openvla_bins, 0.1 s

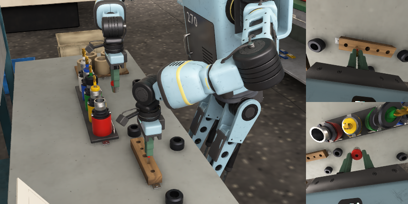R -140 -76 1324, -1 88 48, -30 -46 84, 31. L -12 148 1086, 0 88 48, -26 -47 85, 7. Base. Camera 727, 0 -88 -48

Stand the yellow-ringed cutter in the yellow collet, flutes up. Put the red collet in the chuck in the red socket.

122 129 111 128 128 128 52 128 128 128 128 128 128 0 128 128 128
